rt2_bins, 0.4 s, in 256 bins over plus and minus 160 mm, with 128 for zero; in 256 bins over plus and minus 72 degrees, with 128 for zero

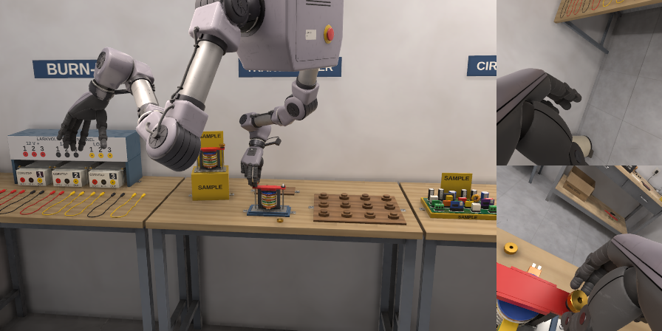R 393 -367 119, 1 -1 -100, -30 95 -1, 28, tips 15 25 125, 22 68 125, 5 68 125, -11 40 66, -27 38 59. L 361 395 415, -16 28 -95, -99 -2 16, 96, tips 15 12 123, 26 -105 124, 5 -106 125, -16 -106 122, -40 -102 103. Base. Camera -731 1126 686, 59 -76 -26, -79 -61 -2

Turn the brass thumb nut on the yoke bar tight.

0 128 128 128 128 128 165 180 128 128 128 128 128 128 128 128 128 128 128 128 128 128 128 128 128 128 128 128 128 0 128 128 128 128 128 128 128 128 128 128 128 128 128 128 128 128 128 128
